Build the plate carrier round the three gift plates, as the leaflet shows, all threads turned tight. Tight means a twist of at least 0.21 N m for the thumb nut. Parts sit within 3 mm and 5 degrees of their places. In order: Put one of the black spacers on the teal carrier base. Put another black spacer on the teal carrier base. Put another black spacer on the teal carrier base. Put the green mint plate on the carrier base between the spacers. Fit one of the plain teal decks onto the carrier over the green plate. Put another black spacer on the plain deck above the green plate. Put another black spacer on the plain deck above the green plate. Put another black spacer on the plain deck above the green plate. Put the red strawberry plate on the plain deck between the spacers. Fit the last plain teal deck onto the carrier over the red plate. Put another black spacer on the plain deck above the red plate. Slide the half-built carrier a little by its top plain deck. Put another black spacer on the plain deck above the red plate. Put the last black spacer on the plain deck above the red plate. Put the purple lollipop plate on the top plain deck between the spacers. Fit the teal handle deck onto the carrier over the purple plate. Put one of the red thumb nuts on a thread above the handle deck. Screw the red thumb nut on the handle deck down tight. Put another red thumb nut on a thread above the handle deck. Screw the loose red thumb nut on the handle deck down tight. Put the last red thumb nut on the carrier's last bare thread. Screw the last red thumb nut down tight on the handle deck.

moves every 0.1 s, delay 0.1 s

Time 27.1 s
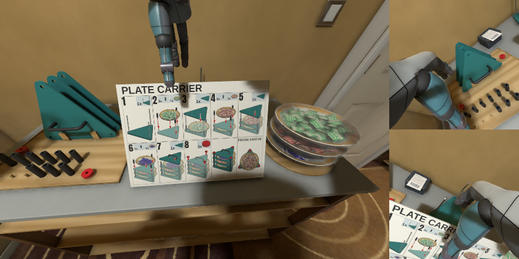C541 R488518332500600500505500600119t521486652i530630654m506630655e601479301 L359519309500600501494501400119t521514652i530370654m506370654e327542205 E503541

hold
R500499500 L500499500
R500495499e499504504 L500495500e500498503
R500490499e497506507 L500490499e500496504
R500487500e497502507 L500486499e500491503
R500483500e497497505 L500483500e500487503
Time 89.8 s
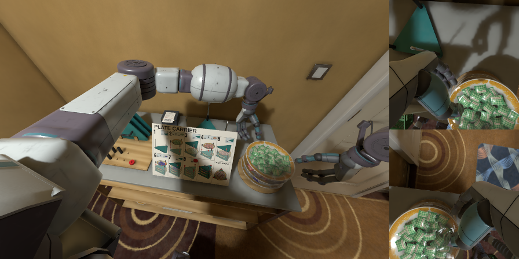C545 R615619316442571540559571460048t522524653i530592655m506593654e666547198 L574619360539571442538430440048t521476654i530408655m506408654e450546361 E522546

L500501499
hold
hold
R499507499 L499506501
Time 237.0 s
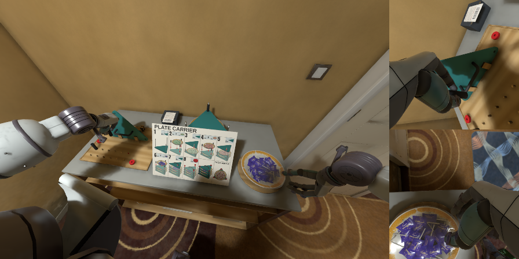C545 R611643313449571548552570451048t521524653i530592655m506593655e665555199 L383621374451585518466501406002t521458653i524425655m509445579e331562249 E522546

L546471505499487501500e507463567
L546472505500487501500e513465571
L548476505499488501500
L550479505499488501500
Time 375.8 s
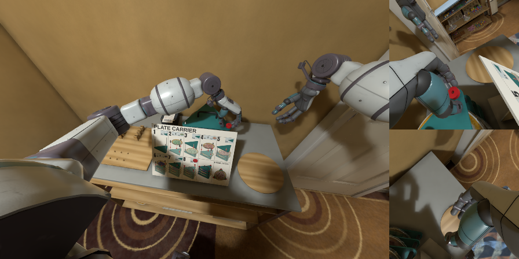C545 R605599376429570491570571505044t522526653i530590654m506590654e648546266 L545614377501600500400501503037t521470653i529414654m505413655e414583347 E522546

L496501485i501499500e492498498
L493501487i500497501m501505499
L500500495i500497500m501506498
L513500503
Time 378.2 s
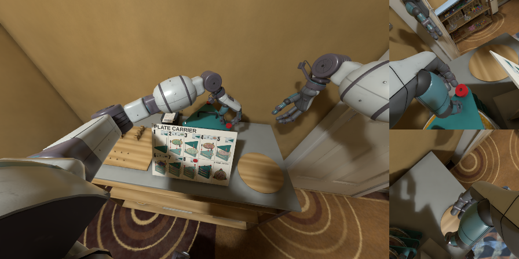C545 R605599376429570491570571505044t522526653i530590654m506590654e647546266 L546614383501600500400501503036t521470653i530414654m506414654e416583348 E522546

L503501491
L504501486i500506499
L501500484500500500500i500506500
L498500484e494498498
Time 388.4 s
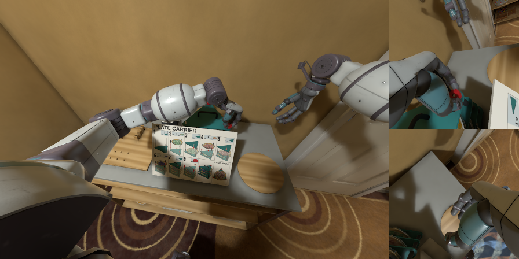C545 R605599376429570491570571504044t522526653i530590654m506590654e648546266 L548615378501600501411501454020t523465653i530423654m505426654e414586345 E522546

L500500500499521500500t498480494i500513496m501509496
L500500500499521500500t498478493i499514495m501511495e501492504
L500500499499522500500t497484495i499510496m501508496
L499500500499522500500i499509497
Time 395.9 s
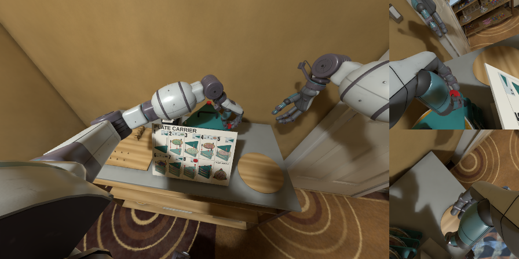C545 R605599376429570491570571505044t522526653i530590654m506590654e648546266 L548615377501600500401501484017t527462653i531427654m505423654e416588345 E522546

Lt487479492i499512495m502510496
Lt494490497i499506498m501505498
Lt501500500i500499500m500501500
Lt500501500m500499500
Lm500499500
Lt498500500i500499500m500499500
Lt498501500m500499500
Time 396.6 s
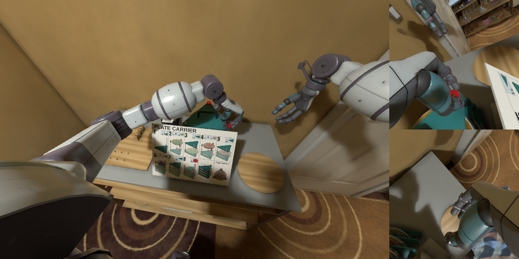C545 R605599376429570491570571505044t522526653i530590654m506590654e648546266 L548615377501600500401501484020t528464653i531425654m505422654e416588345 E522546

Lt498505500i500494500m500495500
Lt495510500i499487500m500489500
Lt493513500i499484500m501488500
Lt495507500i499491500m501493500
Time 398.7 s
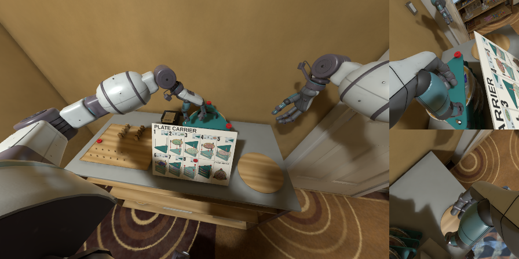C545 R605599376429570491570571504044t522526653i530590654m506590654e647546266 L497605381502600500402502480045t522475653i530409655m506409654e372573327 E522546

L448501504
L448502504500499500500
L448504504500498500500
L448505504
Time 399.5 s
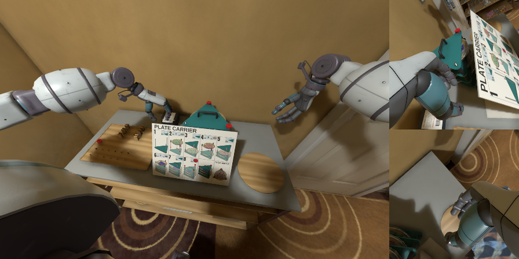C545 R605599376429570491570571505044t522526653i530590654m506590654e648546266 L451608385501600500403501476045t522475653i530409655m506409654e345549302 E522546

L449511504
L448512503500499500500
L449513503500498500500
L450514504
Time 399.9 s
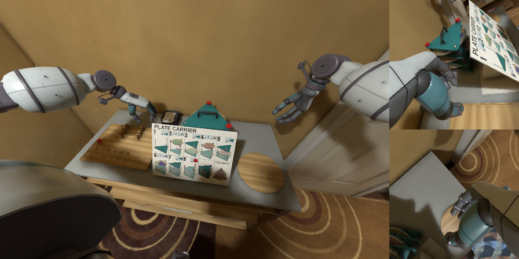C545 R605599376429570491570571505044t522526653i530590654m506590654e648546266 L429613386501600500403501474045t522475653i530409655m506409654e340535293 E522546

L450516504499498501500
L450517504
L451518503500498500500e498495494
L450518504
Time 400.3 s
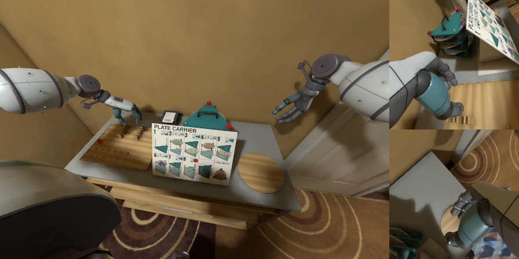C545 R605599376429570491570571505044t522526653i530590654m506590654e648546266 L407620388501600500404501471045t522475653i530409655m506409654e338527288 E522546

L450517504500498501500
L451518503
L451518503500498501500
L451518504
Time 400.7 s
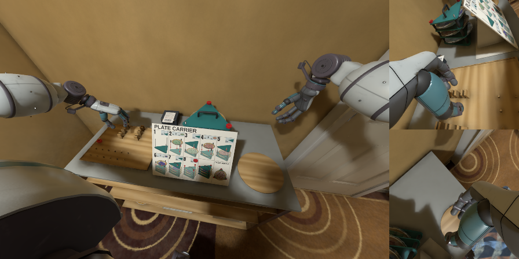C545 R605599376429570491570571505044t522526653i530590654m506590654e648546266 L385628389501600500405501469045t522475653i530409655m506409654e338526287 E522546

L451518504500498501500
L451519503
L451518503500498501500
L451519503
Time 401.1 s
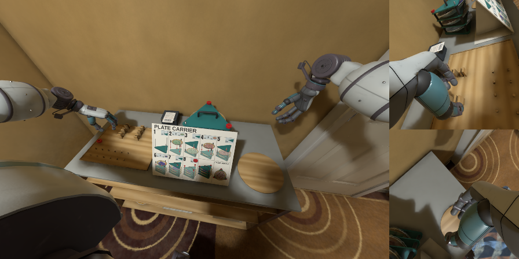C545 R605599376429570491570571505044t522526653i530590654m506590654e648546266 L363635391501600500406501467045t522475653i530409655m506409654e338530288 E522546

L452520504500498501500
L459526503
L471533502500499501500
L483532501
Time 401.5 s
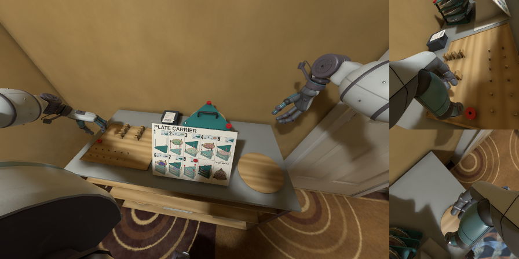C545 R605599376429570491570571505044t522526653i530590654m506590654e648546266 L343645392502600500407501464045t522475653i530409655m506409654e339539292 E522546

L493522501
L499512501
L501505500
hold
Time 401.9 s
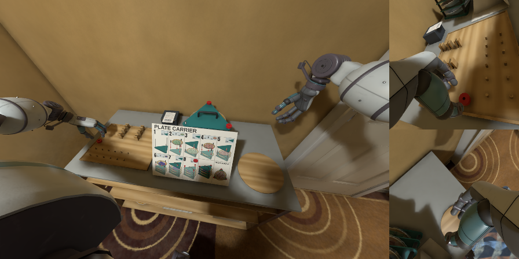C546 R605599376429570491570571505044t522526653i530590654m506590654e648546266 L339655393501600500407501464045t522475653i530409655m506409654e342547295 E522546

L500501500
L500501500
hold
hold
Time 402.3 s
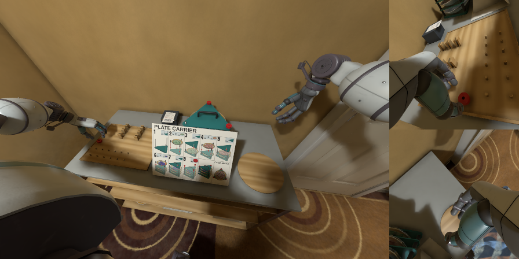C545 R605599376429570491570571504044t522526653i530590654m506590654e648546266 L339655393501600500407501464045t522475653i530409655m506409654e342547296 E522546

hold
hold
L500499499
hold
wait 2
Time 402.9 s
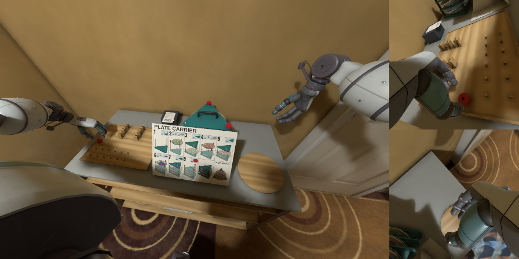C545 R605599376429570491570571505044t522526653i530590654m506590654e648546266 L339655392501600500407501464045t522475653i530409655m506409654e341546295 E522546

L500503496500499500500
L499507493499498500500
L499511493
L500514495
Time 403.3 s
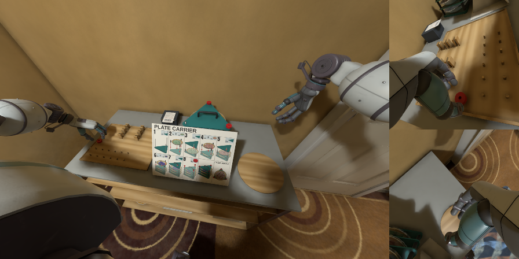C545 R605599376429570491570571505044t522526653i530590654m506590654e648546266 L338657391501600499407500462045t522475653i530409655m506409654e341546295 E522546

L500514497
L500511499
L500506500
hold
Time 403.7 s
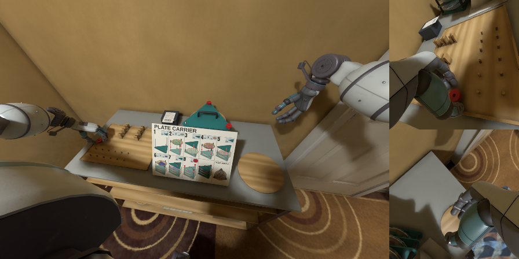C545 R605599376429570491570571504044t522526653i530590654m506590654e648546266 L339662389501600499407500462045t522475653i530409655m506409654e342548295 E522546

hold
Lt500499500i500503500m500502500
Lt500496500i500506500m500505500
Li500506500
Lt500496500i500506500m500505500
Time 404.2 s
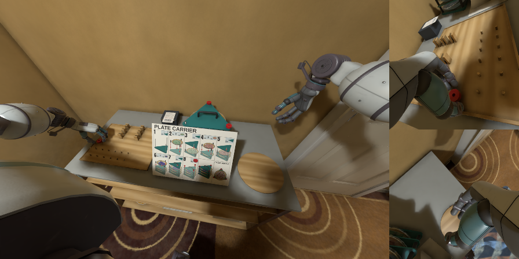C545 R605599376429570491570571504044t522526653i530590654m506590654e648546266 L338663389501600499407500462039t522472653i530414655m506413654e342549296 E522546

Lt499497500i500507500m500505500
Lt499497500i500506500m500505500
Lt500496500i500507499m500505500
Lt500496500i500507499m500505500
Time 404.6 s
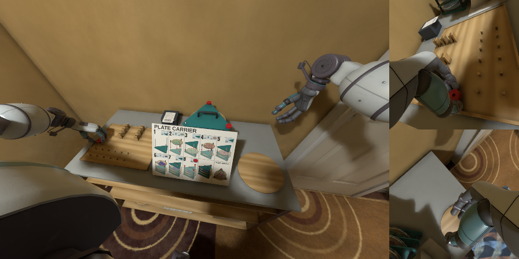C545 R605599376429570491570571505044t522526653i530590654m506590654e648546266 L339663389501600499407500462028t521469653i530421655m506419654e342549296 E522546

Lt500496500i500506500m500505500
Lt500501500i500499500m500505500
Lt500498500i500502500m500501500
Lt501493498i500504498m500501499
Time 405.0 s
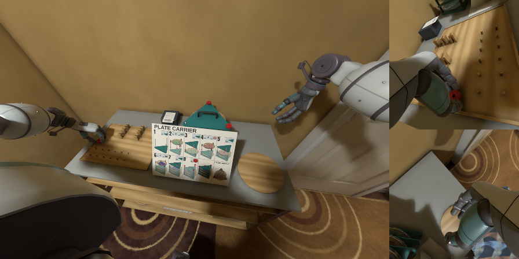C545 R605599376429570491570571505044t522526653i530590654m506590654e648546266 L339662389501600499407500462025t521469654i530424655m506423655e342549296 E522546

Lt501489498i500507498m500501499
Lm500502499
Lm500503499
Li499507498
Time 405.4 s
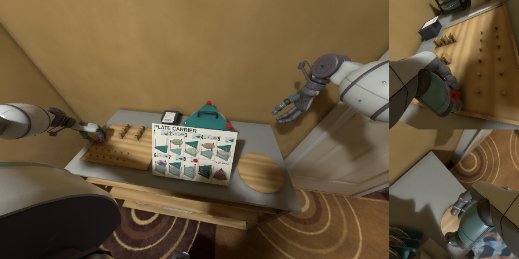C545 R605599376429570491570571504044t522526653i530590654m506590654e648546266 L339663389501600499407500462022t521467653i530425655m506423655e342549295 E522546

hold
hold
L500494500t501490498
L501486500
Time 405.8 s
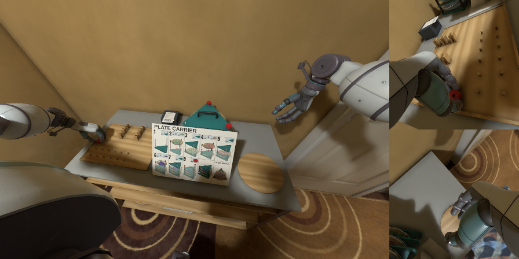C545 R605599376429570491570571504044t522526653i530590654m506590654e648546266 L339662389501600499407500462022t521467653i530425655m506423655e342549295 E522546

L506474500
L515466500t500489498
L530468500500502500500i500508498m500504499
L543476500500503499500t501488497m500504498
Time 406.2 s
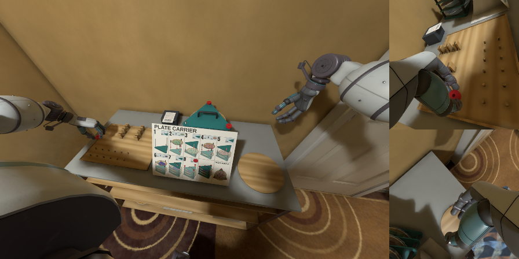C545 R605599376429570491570571505044t522526653i530590654m506590654e648546266 L343651390500600499407500462022t521466653i530425655m506423655e340540293 E522546

L549481501500503499500i500509497
L550482502500503499500
L550482501500504499500
L549482500500504499500
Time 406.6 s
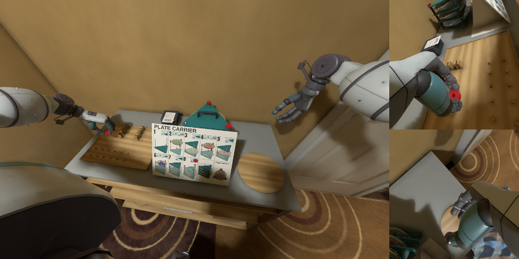C545 R605599376429570491570571504044t522526653i530590654m506590654e647546266 L365642390500600500406500467022t521467653i530426655m505423654e338532289 E522546

L550482501500503499500
L550483501500503499500
L550483501500504499500
L550482501500504499500
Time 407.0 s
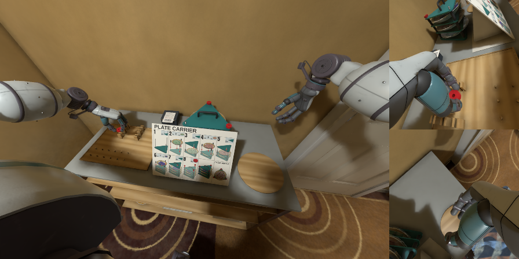C545 R605599376429570491570571505044t522526653i530590654m506590654e648546266 L386634390500600500404500472022t521467653i530426655m505423654e338531289 E522546

L550482501500503499500
L549482501500503500500
L550483500500503500500
L550483500500504499500
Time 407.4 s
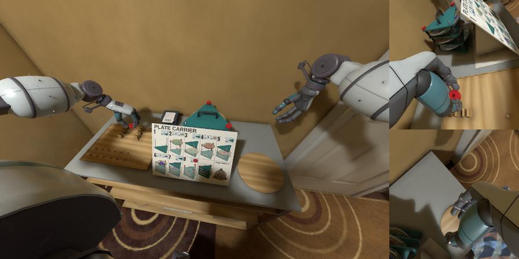C545 R605599376429570491570571504044t522526653i530590654m506590654e648546266 L408627390500600500403500477022t521467653i530426655m505423654e339534292 E522546

L550482501500504498500
L549482502500503499500
L550483501500503500500
L551484501500503499500e513524520
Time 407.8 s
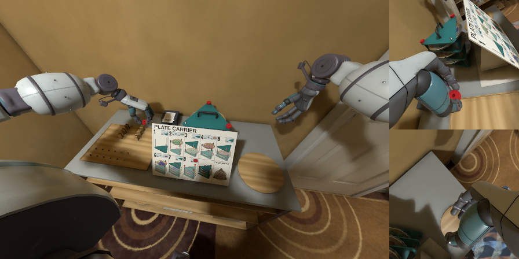C545 R605599376429570491570571504044t522526653i530590654m506590654e648546266 L430619391501600500402501482022t521467653i530426655m505423654e342543297 E522546

L550485501500504499500e516523523
L551485500500504500500
L551485500500503500500
L551487500500503499500
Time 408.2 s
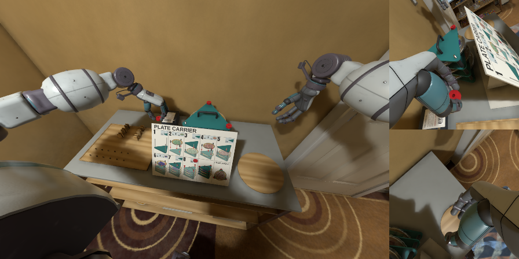C545 R605598376429570491570571505044t522526653i530590654m506590654e648546266 L452612391501600500401501488022t521467653i530426655m505423654e349553307 E522546

L551489501501504499500
L551491501501504500500
L549493501500503500500
L544496501500503500500e529514525
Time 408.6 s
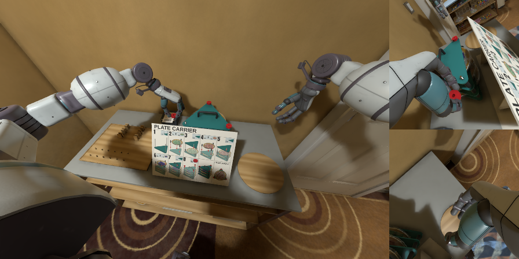C545 R605599376429570491570571505044t522526653i530590654m506590654e648546266 L474607391501600500400501493022t521467653i530426655m505423654e361564319 E522546

L531498501
L518498500
L508499499
hold
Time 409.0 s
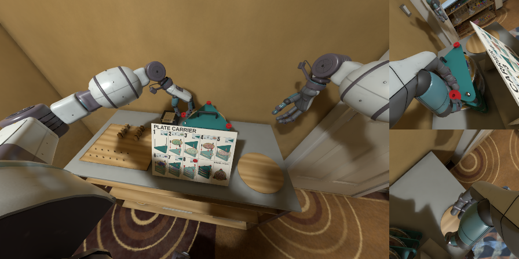C546 R605599376429570491570571504044t522526653i530590654m506590654e647546266 L486606391501600500400501495022t521467653i530426655m505423654e370569327 E522546

hold
hold
L501501500500501500500
hold
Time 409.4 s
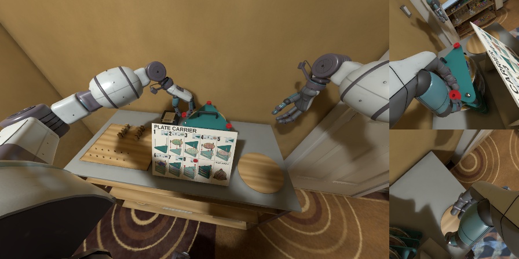C545 R605599376429570491570571505044t522526653i530590654m506590654e648546266 L486606391501600500400501495022t521467653i530426655m505423654e371569327 E522546

L500500500
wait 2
L500500499
L501501497
L502502496499500501500
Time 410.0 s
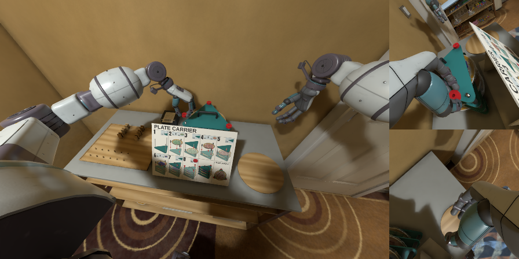C545 R605599376429570491570571505044t522526653i530590654m506590654e648546266 L486606391501600500400501496022t521467653i530426655m505423654e371569327 E522546

L502503495
L501503495
L501503495
L501502495500500501500
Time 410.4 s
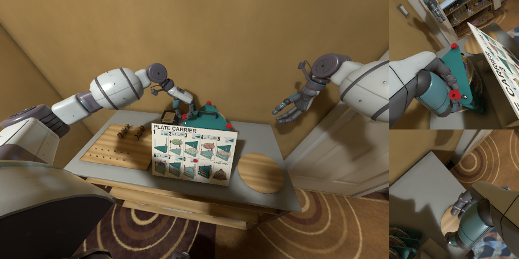C545 R605599376429570491570571504044t522526653i530590654m506590654e648546266 L487607388500600499400500496022t521467653i530426655m505423654e371569327 E522546

L501502495
L502503495
L502504496
L501504496499500501500
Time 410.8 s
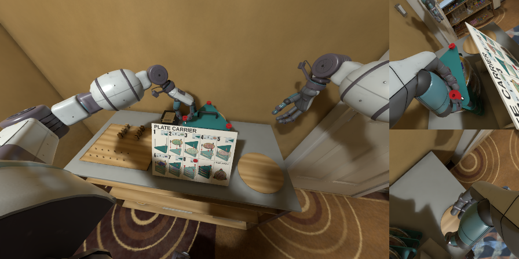C545 R605599376429570491570571505044t522526653i530590654m506590654e648546266 L488609386499600499400499496022t521467653i530426655m505423654e370570326 E522546

L500504496
L501504497
L500505499
L500505500
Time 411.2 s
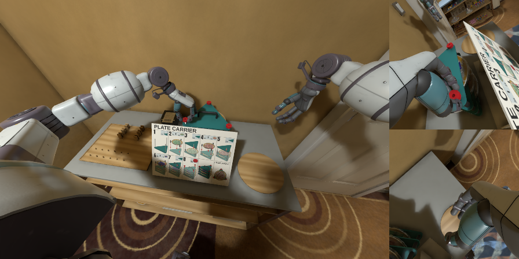C545 R605599376429570491570571505044t522526653i530590654m506590654e648546266 L488610385498600498400498496022t521467653i530426655m505423654e370570326 E522546

L500505500
L500504500
L500504500
hold
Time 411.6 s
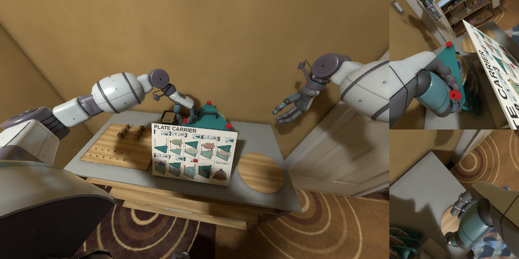C545 R605599376429570491570571504044t522526653i530590654m506590654e648546266 L488612385498600498400498496022t521467653i530426655m505423654e370571326 E522546

hold
hold
Lt501491498i499505498m501502499
Lt500498500i500501500m500501500
Lt500501500i500499500m500499500
